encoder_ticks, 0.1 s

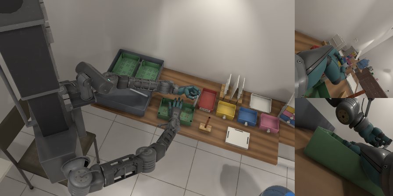R joints 78 -1 -118 41 37 11 62, 717 132 -23, 31 41 -86, 52 68 52, 29, tips 56 104 74, 27 143 96, 4 153 101, -18 146 96. L joints 71 19 -80 38 17 15 147, 844 94 141, 35 -93 -6, -93 -35 4, 0, tips 15 -37 105, 19 -57 108, 7 -45 63, -10 -42 57. Torso joints 208. Base. Camera 61 -747 1500, 28 55 -79, 92 -38 6
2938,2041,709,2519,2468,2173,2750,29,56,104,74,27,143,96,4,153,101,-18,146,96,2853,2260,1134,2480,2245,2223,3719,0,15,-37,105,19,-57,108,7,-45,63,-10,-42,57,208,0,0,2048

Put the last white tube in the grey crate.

2904,2044,732,2516,2463,2170,2718,14,56,104,74,25,126,111,4,153,101,-18,140,103,2818,2280,1203,2533,2236,2205,3636,0,19,-51,98,21,-42,99,7,-44,64,-11,-42,57,207,0,0,2048
